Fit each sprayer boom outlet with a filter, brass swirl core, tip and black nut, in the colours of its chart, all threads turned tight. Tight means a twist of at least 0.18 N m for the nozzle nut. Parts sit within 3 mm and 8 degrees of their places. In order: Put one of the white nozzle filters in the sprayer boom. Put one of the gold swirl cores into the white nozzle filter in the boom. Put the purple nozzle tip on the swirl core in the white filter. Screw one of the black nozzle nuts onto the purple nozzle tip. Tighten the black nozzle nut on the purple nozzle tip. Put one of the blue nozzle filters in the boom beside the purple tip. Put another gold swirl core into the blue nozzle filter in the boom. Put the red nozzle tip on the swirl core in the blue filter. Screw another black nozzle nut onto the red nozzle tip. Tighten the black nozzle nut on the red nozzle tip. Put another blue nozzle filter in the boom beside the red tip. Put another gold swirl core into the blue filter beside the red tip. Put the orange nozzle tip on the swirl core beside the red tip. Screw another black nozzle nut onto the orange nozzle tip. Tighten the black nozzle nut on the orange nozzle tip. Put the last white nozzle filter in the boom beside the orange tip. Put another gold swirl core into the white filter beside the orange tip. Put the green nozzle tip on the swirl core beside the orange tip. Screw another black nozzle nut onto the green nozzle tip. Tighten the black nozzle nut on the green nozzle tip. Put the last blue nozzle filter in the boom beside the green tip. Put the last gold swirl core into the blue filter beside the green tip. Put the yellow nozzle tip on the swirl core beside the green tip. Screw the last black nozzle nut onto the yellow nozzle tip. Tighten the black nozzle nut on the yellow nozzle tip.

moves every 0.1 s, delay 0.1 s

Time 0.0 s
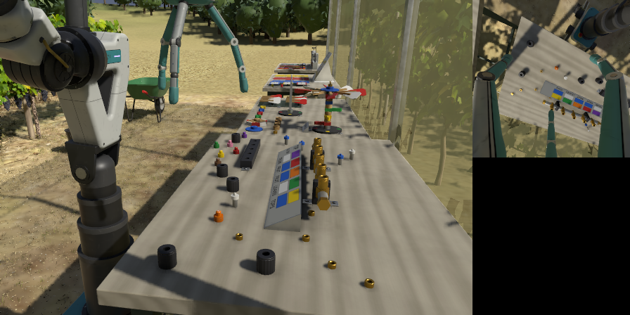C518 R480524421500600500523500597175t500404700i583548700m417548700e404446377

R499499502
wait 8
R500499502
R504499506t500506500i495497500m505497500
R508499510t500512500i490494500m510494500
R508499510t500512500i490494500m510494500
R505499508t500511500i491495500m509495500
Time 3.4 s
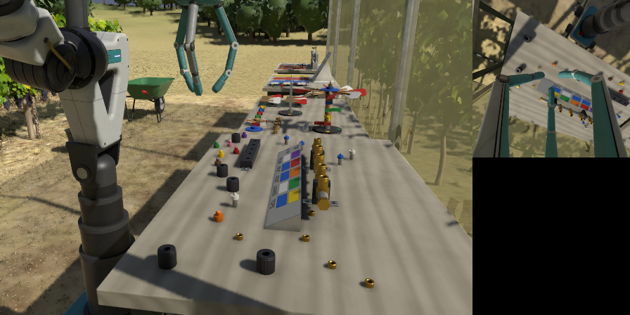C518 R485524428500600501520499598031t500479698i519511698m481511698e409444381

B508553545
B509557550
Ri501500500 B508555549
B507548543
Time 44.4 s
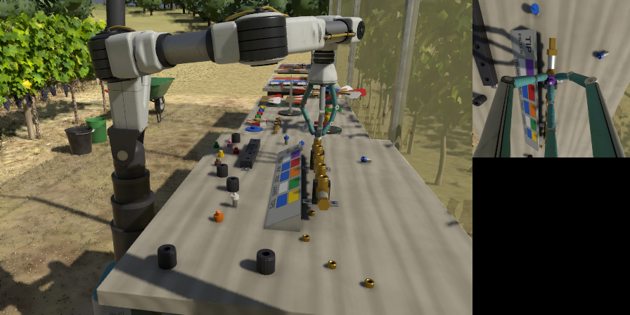C518 R562570522500600500580500440019t500484699i513508700m486508699e512502448

Rt500498500i502501500m498501500
Rt500496500i503502500m497502500
R499499501t500491500i509505500m492505500
Rt500486500i513507500m488507500
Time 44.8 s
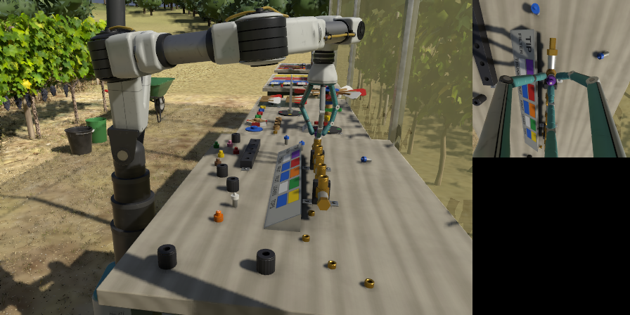C518 R562571522500600500580500440025t500480699i516509700m483509699e512502448

Rt500489500
hold
hold
R499488501
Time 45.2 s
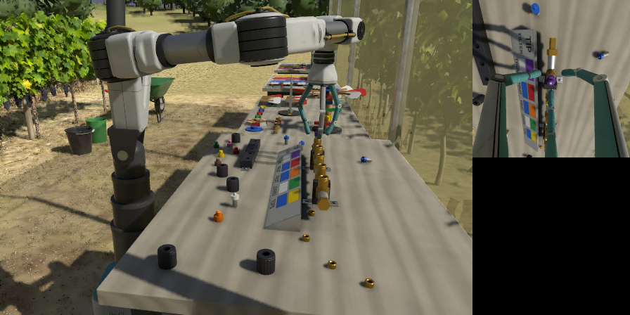C518 R562571522500600500580500440051t500468699i528516700m472516699e512502448

R499477501
R499460502499496499500
R497452503499491500500
R487458514499486500500
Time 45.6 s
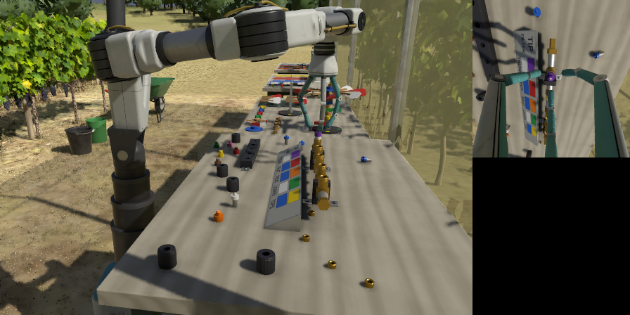C518 R562565522500600500581500441052t500468699i528516700m472516699e512499449

R475472526500483500500
R463491539500482500500
R456504546500481500500
R452514550500481500500
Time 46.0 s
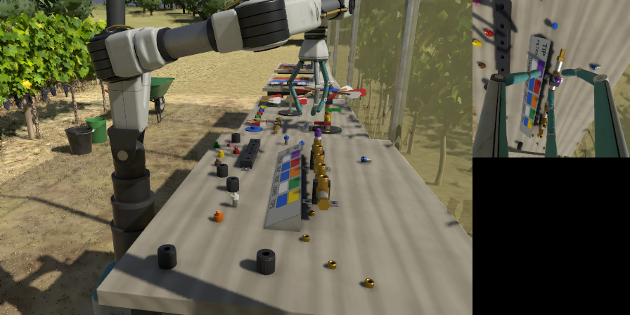C518 R556554528500600500590500456052t500468699i528516700m472516699e512494452

R451518551500481500500e509505524
R451520551500481500500
R451520551500481501500
R451521550500481501500
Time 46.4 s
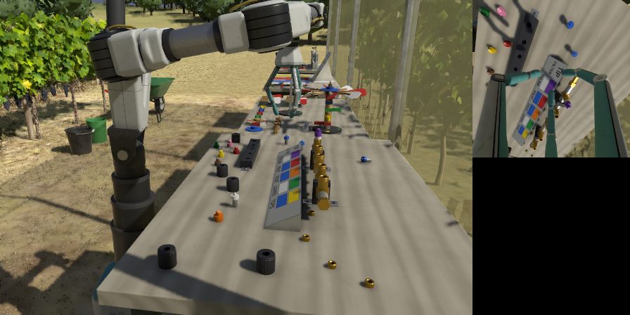C518 R541560545501600500597499476052t500468699i528516700m472516699e515495460

R451522550500481501500
R451522550500481500500
R451523550500481500500
R452524550501481500500
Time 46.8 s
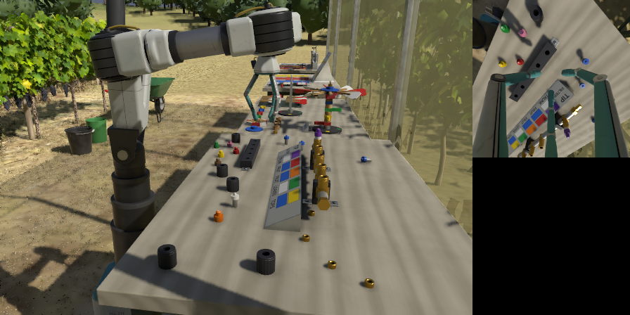C518 R523568563500600499600500500052t500468699i528516700m472516699e518498473

R453525549501481500500
R454526548501481500500
R456527545500481500500
R463527538500481500500
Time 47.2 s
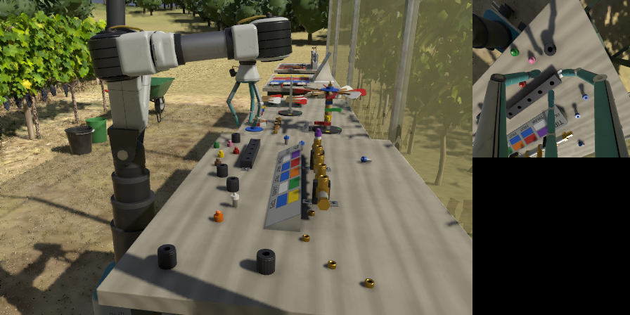C518 R508577579500600500598500522052t500468699i528516700m472516699e520502489

R473524528500482500500
R483516517501487500500
hold
R496502503500497500500
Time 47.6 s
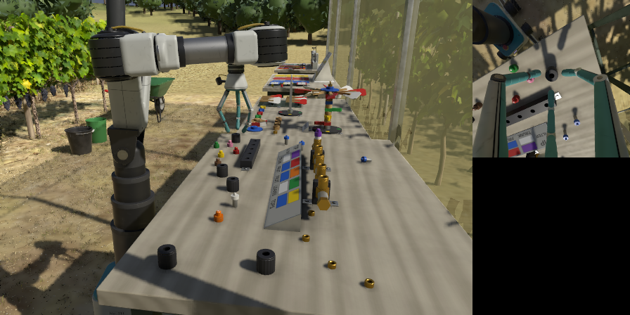C518 R500584588500600500592500539052t500468699i528516700m472516699e519507501

hold
hold
hold
R500513501t500505500i495497500m504498500
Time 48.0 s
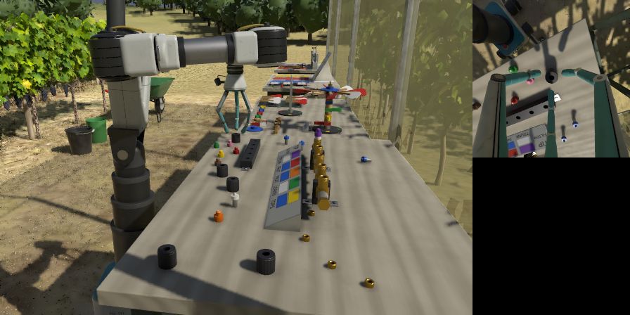C518 R499584588500600500591500541052t500468699i528516700m472516699e519507502

R500524501
R500524501t500505500
Rt500505500i495497500m504498500
Rt500505500i495498500m504498500
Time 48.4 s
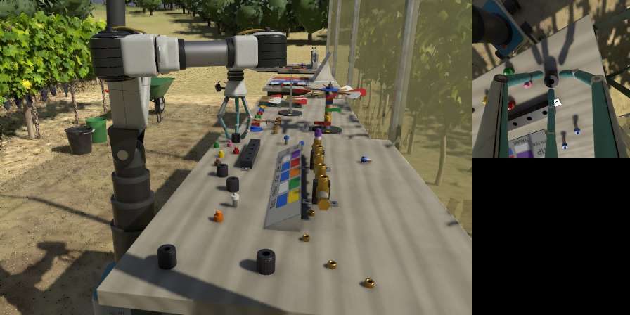C518 R499590588500600500591500541041t500473699i523513700m476514699e519511502

Rt500505500i495498500
Rt500505500i495497500m504498500
Rt500505500i495497500m504498500
Rt500500501i499499500
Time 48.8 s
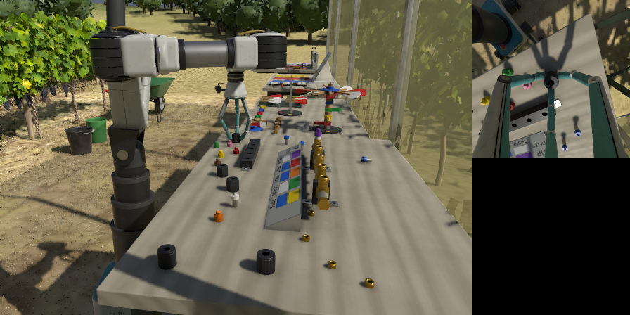C518 R499591588500600500591500541030t500479700i518511700m481511699e519511502

Rt500501500i498498499m500499500
Rt500508497i489493496m509494497
Rt500517494i480488492m518490493
R499494501t500521492i475485489m524487490
R499484501t500519493
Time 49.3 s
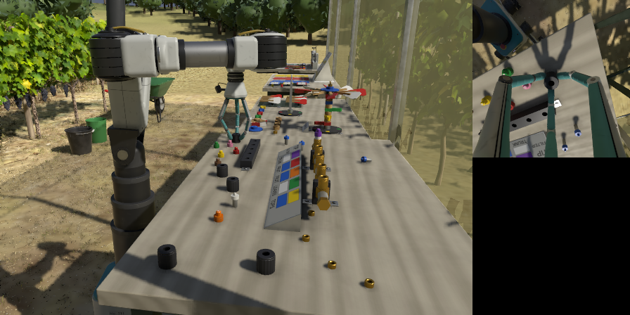C518 R499591588500600500591500541027t500481699i516510700m482510699e519511502

R505476495500499500500t500515495i479487491m520487492
R516472483500498500500t500514496
R528471471500497501500
R537472461500497501500
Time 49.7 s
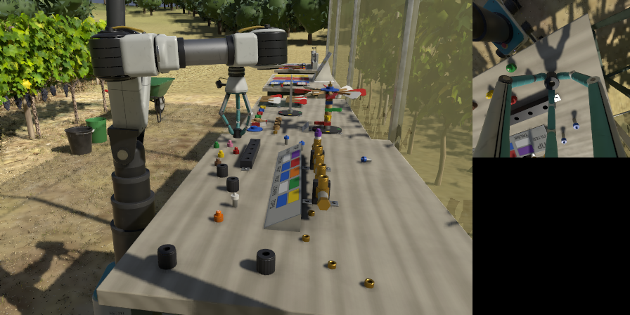C518 R501585586500600500591500541026t500482698i516510699m482511699e519508500

R542474455500496500500
R543475453500496500500e498486448
R544477452500496500500
R544478452500496500500i479488492m521488492
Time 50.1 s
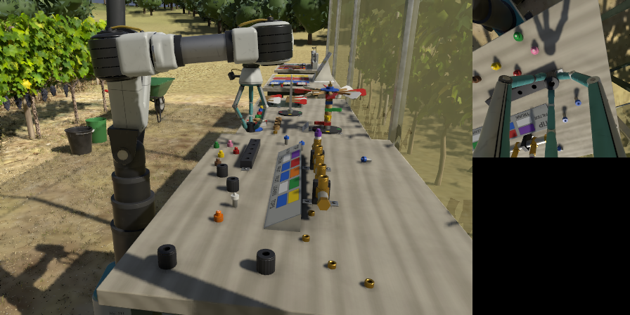C518 R514577573500600500589500545026t500482699i516510699m482511699e520504484

R545478452500496500500
R546478452499496499500
R546479452499496499500
R545480452499496500500
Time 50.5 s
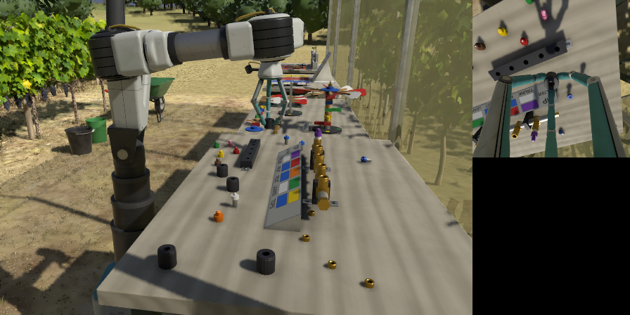C518 R527571559499600501587500549026t500482699i516510699m482511699e518501468

R545481452500496500500t500512497i483491494m517490494
R545482451500495500500
R545483451
R545485452499496499500
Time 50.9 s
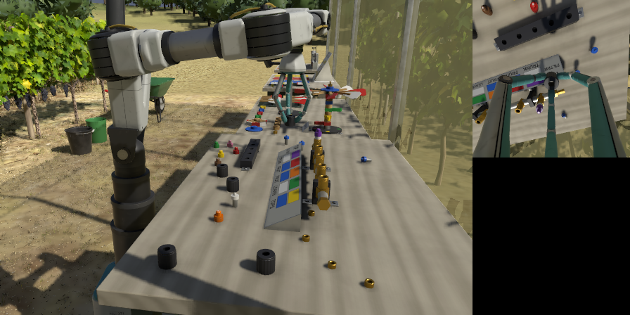C518 R545564540499600501585500553026t500482699i516510699m482511699e515500457

R541490457499496499500
R533497465499495499500
R522501476
R512502487
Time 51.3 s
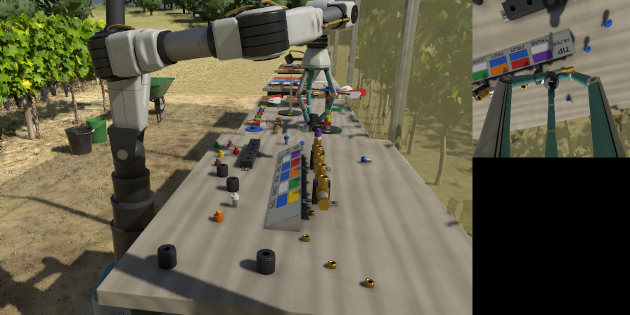C518 R559560526500600501582500557026t500482699i516510699m482511699e512499450

R504500495
hold
hold
hold
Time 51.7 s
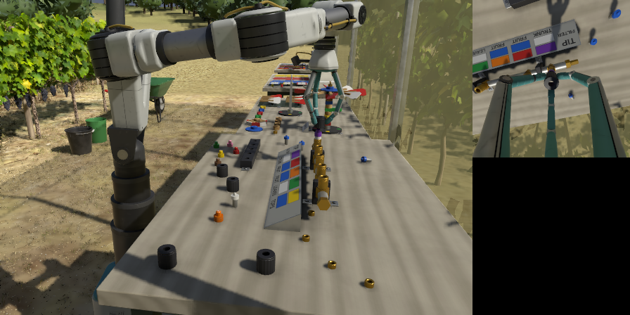C518 R562561522500600500581500559026t500482699i516510699m482511699e512499449

hold
hold
R499498502
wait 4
R498500501
R498502501
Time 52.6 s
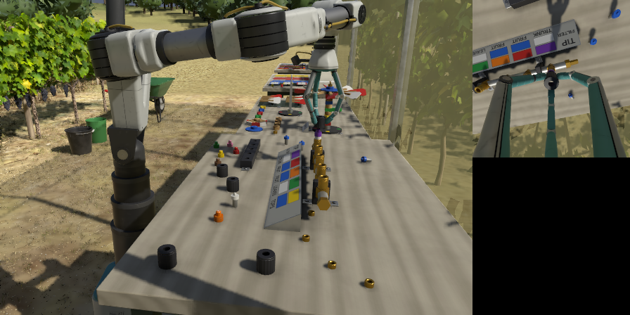C518 R562561522500600500581500559026t500482699i516510699m482511699e512499449

R497505502
R497506501
R498506501
R499506501
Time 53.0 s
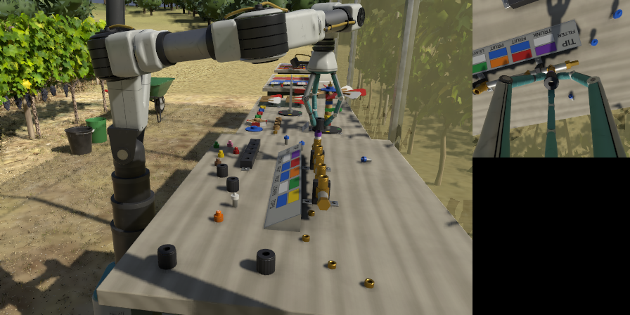C518 R561562522500600500581500559026t500482699i516510699m482511699e512500449

R499506501
R499507501
R499507501m518490493
R499507501
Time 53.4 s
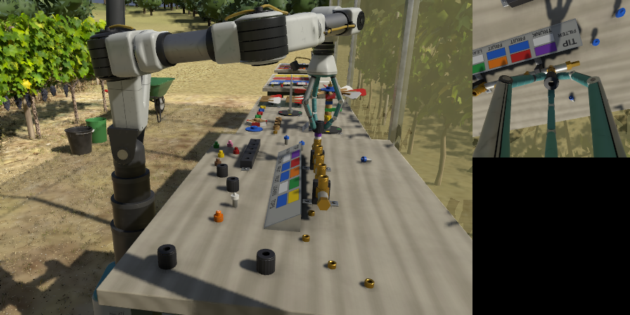C518 R561565522500600500581500559026t500482699i516510699m482511699e512501449

R499507501
R499506501
R499506501
R499506501
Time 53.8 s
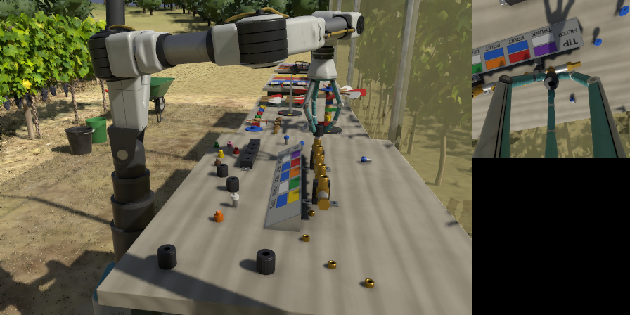C518 R561567522500600500581500559026t500482699i516510699m482511699e512503449

R499506501
R499506501
R499506501
R498506501
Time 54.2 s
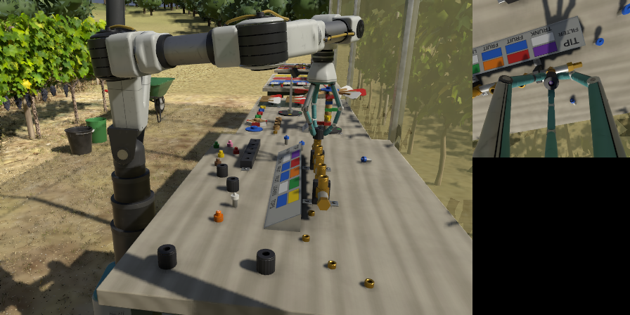C518 R561570522500600500581500559026t500482699i516510699m482511699e512504449

R498505501
Rt500515495i480491493m520490492
R499499501t500517494i477489492m523488491
Ri476489491m524487491
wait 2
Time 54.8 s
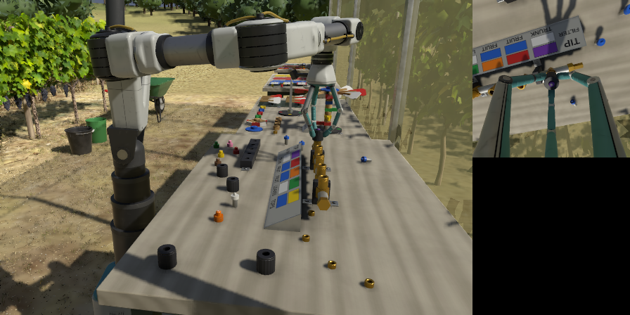C518 R561571522500600500581500559026t500482699i516510699m482511698e512504448

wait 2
R500499502500504500500t500514496i479490493m521489492
R500499502500516500500t500515495i478489492m522488491
R500500502500531501500t500516495i477489492m523487491
R500500502500545501500t500519493i473488489m526485489
R500500502500554500500t500522492i469486487m529483487
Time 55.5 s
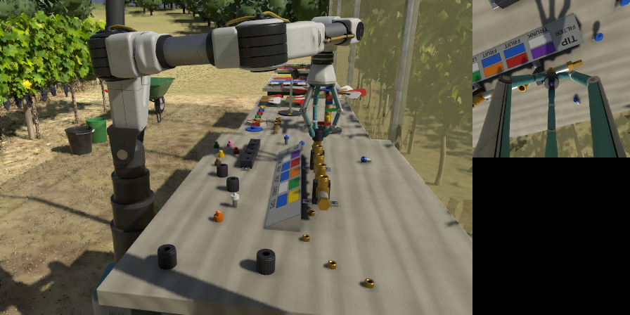C518 R561571522500600500588500547026t500482699i516509699m483511698e512504449

R500499502500559500500t500523491i468485486m530482486
R500500502499561500500t500523492
R500500502499562500500m531482486
R500500502499562500500
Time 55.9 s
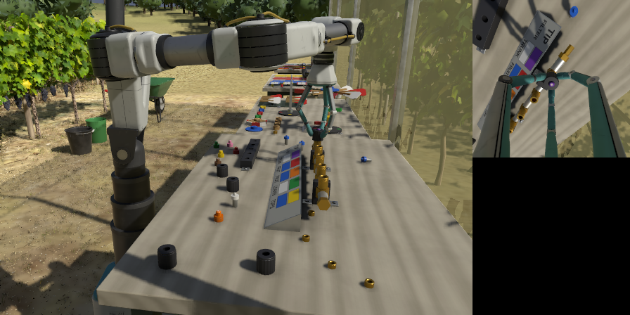C518 R561571523499600500599501486025t500482698i516509699m483511698e512505449

R500499502500561500500
R500499501500561500500
R500500501500561500500
R500500501499562500500
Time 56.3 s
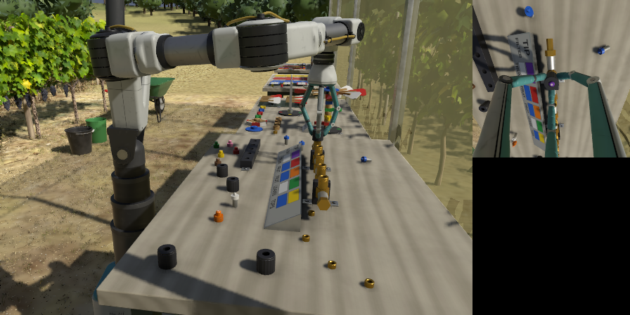C518 R562571523499600500567501426025t500482698i516510699m482511698e512504449

R500500501499562500500t500516495i476490491m523486491
R500500501499562500500t500518494i473489490m526485489
R500500501500561499500t500521493i470487488m529482487
R500500500500561499500t500522492i468485487m531481486
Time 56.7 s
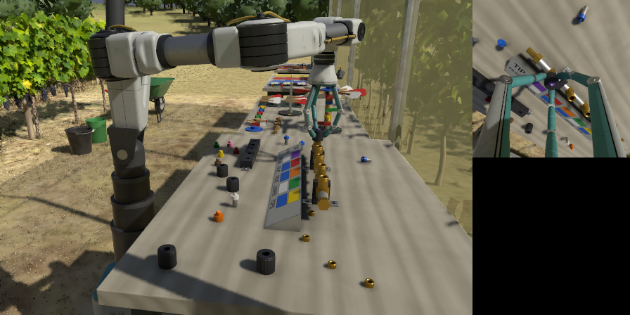C518 R562571523499600500504500400025t500482698i516510699m482511698e512504450

R500500500500561500500
R499500500500562500500m531482486
R499500500499562500500
R499499500499562500500
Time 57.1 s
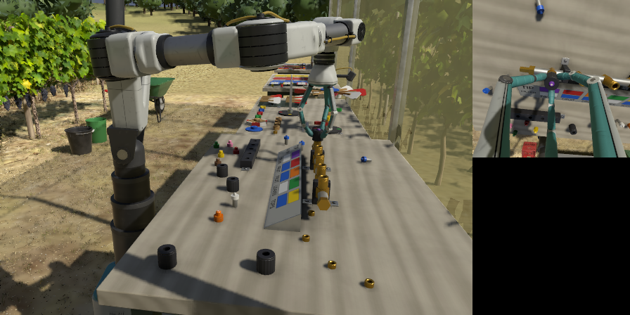C518 R562571522500600500440500420025t500483698i515511699m482511698e512504449

R499500500499561500500
R499500501500561500500
R498500501500561500500t500519494i471486488m528483488
R498500501500562500500t500521493i468484486m531481486
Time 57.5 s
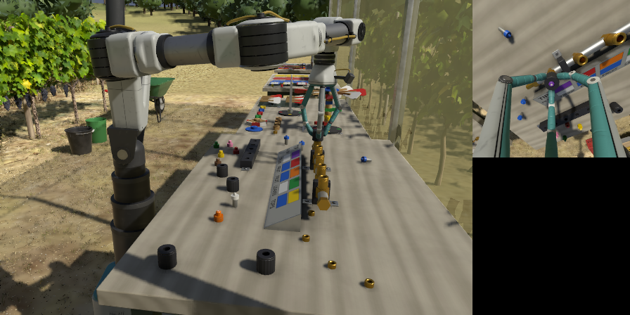C518 R562571522499600500405499468025t500483698i516511699m482511698e512504449

R498499501500562500500
R498499501499562500500i467485486
R498500501499561500500
R498500502499561500500
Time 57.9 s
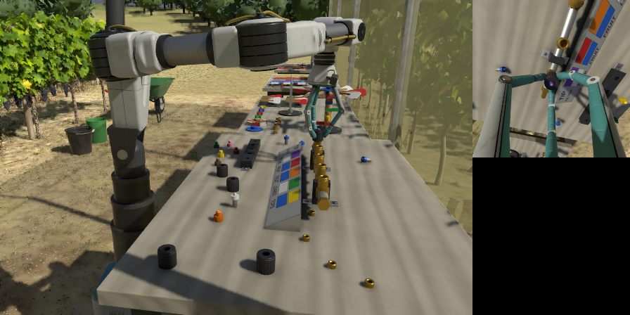C518 R562571522499600500410499544025t500483698i516510699m483511698e512504449

R498500502500561500500
R498499502500561500500
R498500502500562500500
R499500502499562500500
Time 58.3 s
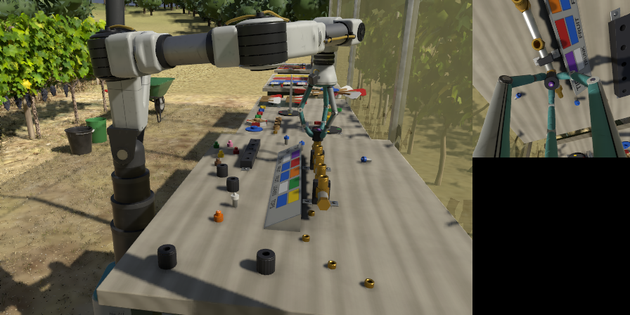C518 R561571522499600500459499591025t500482698i516510699m483511698e512504449

R499500502499562500500
R499499503499558500500
R499499502500542500500
hold
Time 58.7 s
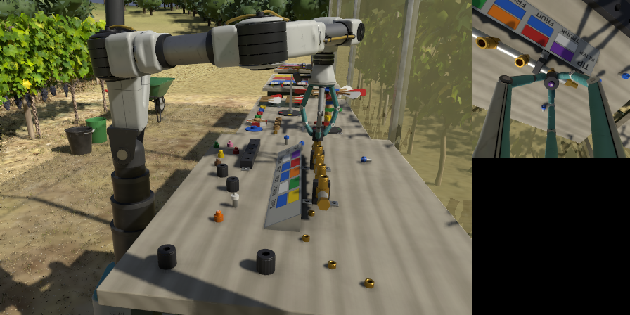C518 R561571522499600500526500597025t500482698i516510699m483511698e512504449

hold
R500499502500503499500
hold
hold
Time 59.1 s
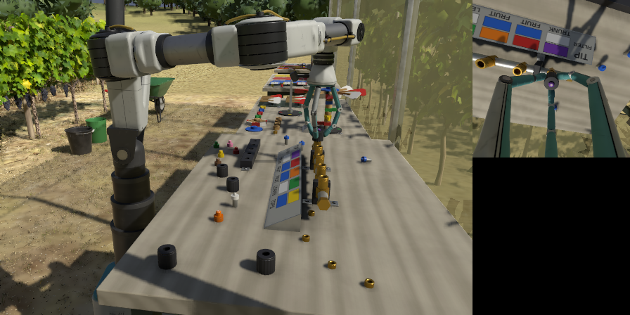C518 R561571522499600501545500589025t500482698i516510699m482510698e512504448

hold
R499499501500500500500
hold
hold
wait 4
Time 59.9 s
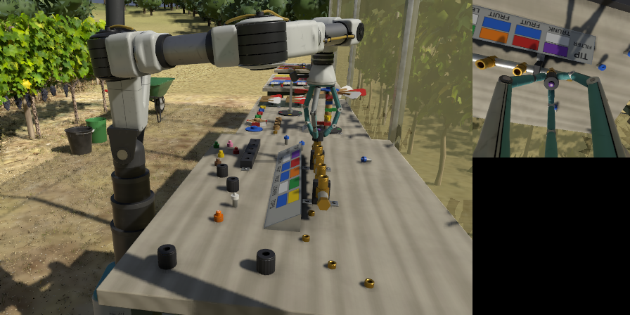C518 R561571522500600501546500589025t500482699i515510699m482510698e512504448

hold
Rt500516495i477490491m523488491
R500499502499498500500t500505499i493497498m507496498
R500499502499494500500t500499500i501500500m499500500
R500500502500487500500t500499500i501501500m499501500
R500500501500470500500t500499500i501501500m499501500
R500500501500453500500t500499500i502501500m498502500
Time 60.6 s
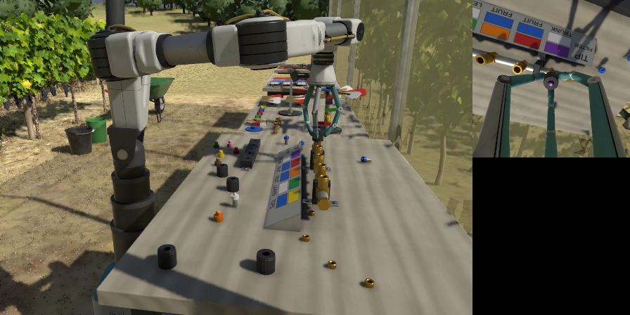C518 R561571522499600500538500593030t500479699i517511699m480511699e512503449

R500499501500440500500t500496500i506503500m496503500
R500499502500434500500t500494500i506503500
R499499501500432500500i504502500m499501501
R499499501501432500500t500498500i501500500m500500501
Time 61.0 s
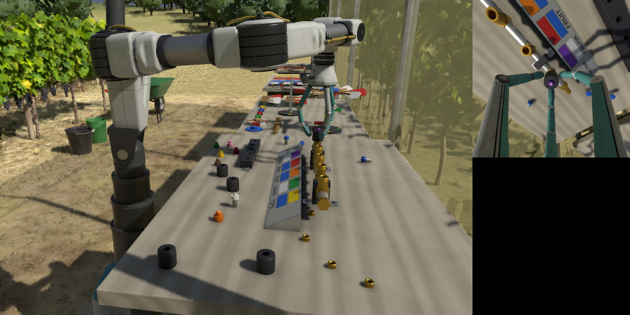C518 R562572522499600500474500596040t500474699i523514700m477514699e512504449

R499499501501432500500
R499499501501432500500
R499499501500431499500
R499499501500431499500
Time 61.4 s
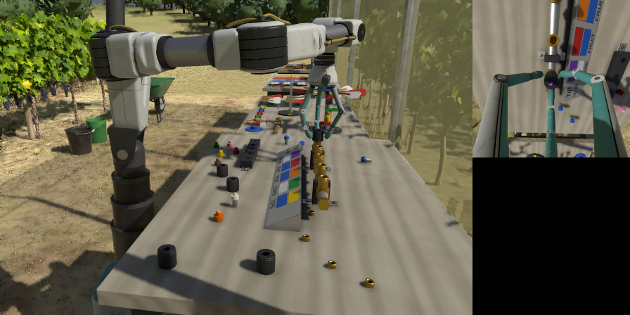C518 R562572522499600500419499559041t500473699i523514700m477514700e512505449

R499499501500431499500
R499499501500432500500e500499500
R499499501500432500500
R499498501500432500500
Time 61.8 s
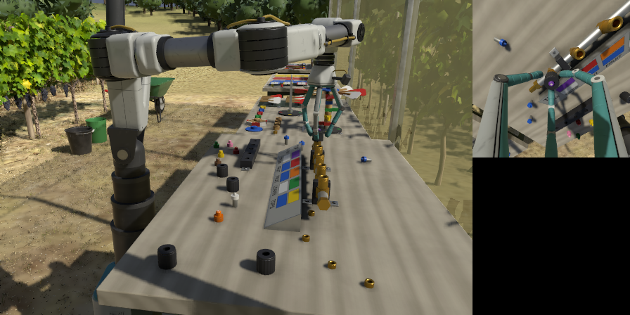C518 R562572522500600500401500486041t500473699i523514700m477514700e512506449

R499498501500431500500
R499499501500431500500
R499499501501431500500
R499499501501432500500
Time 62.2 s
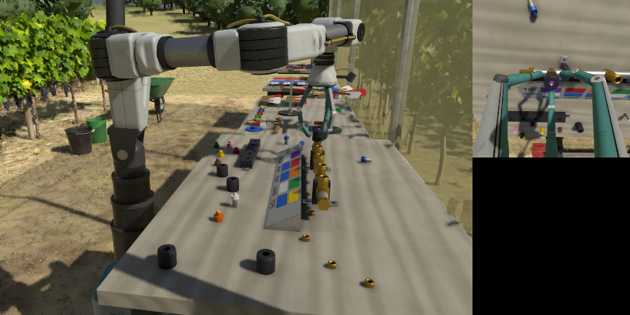C518 R562572522499600500447499415041t500473699i523514700m477514700e512506449

R499499501501432500500
R498499501500432500500
R498499501500431500500
R498499501500431500500
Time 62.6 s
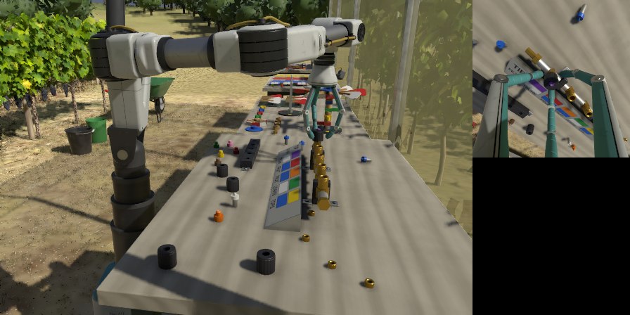C518 R562572522499600500520500402041t500473699i523514700m477514700e512507449

R499499501500431500500
R499499501501432500500
R499499501501432500500e499500498
R499499501501432500500
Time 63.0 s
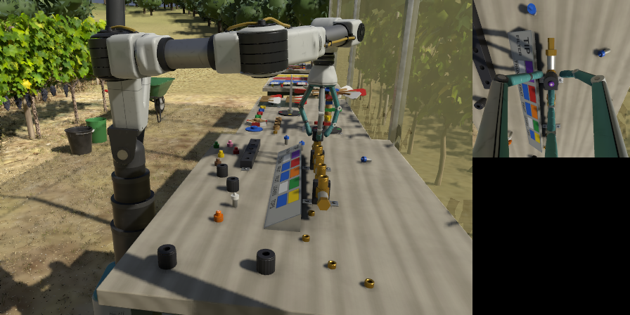C518 R562572522499600500583501444041t500473699i523514700m477514700e513507449

R499498501500431500500
R499499501500431500500
R499499501500431500500
R499499501500435500500
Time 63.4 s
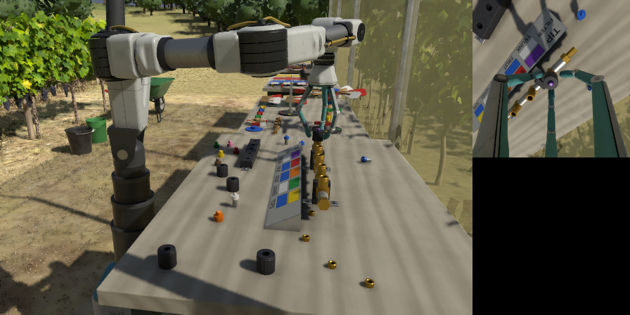C518 R562572522499600500598501518041t500473699i523514700m477514700e512507449

R499498501500453500500
hold
R499499501500490500500
R499499501
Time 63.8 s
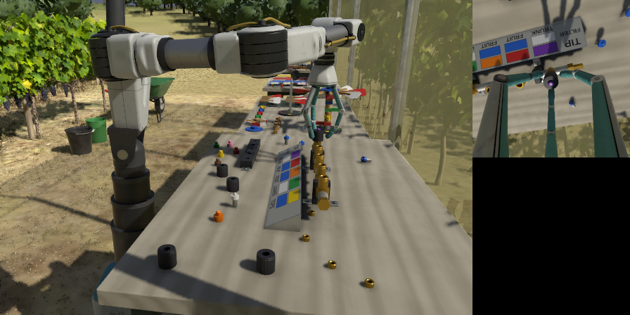C518 R562572522499600500579501561041t500473699i523514700m477514700e513507449

hold
hold
Rt500504500i496497500m505497500
R499499501500501499500
R499499501500503499500t500504500i496497500
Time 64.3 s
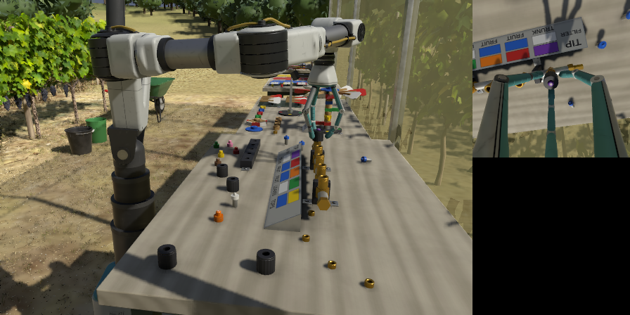C518 R562572522499600500577501563036t500475699i521512700m479512700e513507449

R499499501500506499500t500504500i495498500m505497500
R499499501500514500500t500504500i495498500
R499499501500525500500t500499500i495498500m505497500
R499499501500542500500t500505498i493496497m507495497
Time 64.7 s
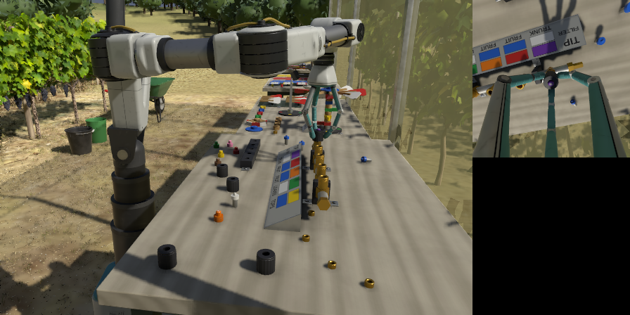C518 R562572522500600500581500558029t500478700i518510700m483510700e512507449

R499499501500556500500t500515495i481490492m518488492
R498499501500566500500t500524492i471485487m528482486e499499498
R498498501500570500500t500525491i469485486m530480485
R498498501500571500500
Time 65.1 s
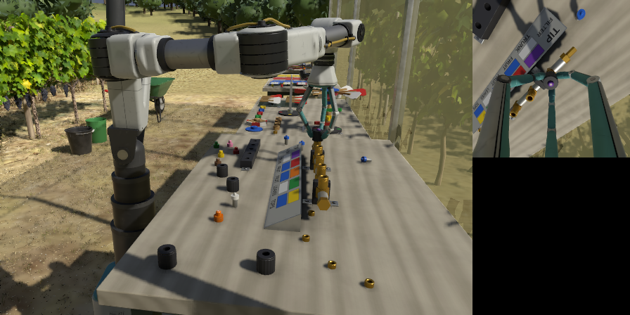C518 R562572522500600500600500498025t500480698i517508699m485511699e512508449

R499498501500572500500t500523492
R499498501500572500500m529479485
R499498502500572500500
R499498502500572500500
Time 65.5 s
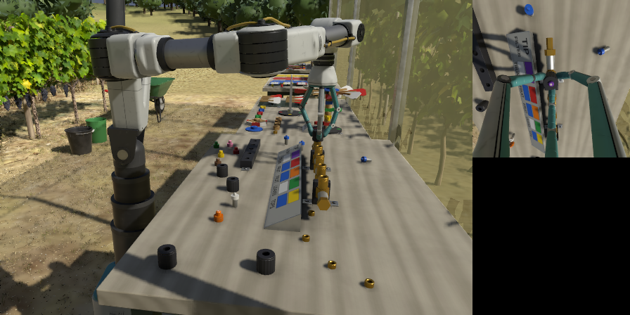C518 R562572522500600500568500426025t500480698i516508699m485511699e512507449

R499498502500572500500e500497500
R499498502500572500500
R499498502500571500500i469486487m529478486
R499498502500571500500
